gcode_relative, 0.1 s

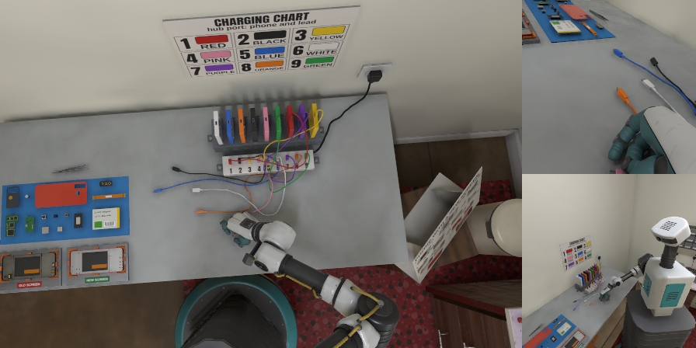R 288 -317 827, -1 44 -90, 100 4 0, 8, tips 17 31 106, 18 63 108, 7 44 74, -10 40 66, -21 39 59. Base. Camera 206 -383 2091, 13 -11 -99, -69 -72 -1

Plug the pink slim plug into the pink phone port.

G91 G1 X-0.2 Y-3.3 Z3.0 A0.0 B0.0 C0.0 S8.3
M100 (thumb) 0.1 -1.5 0.3
M100 (index) 0.2 1.4 0.2
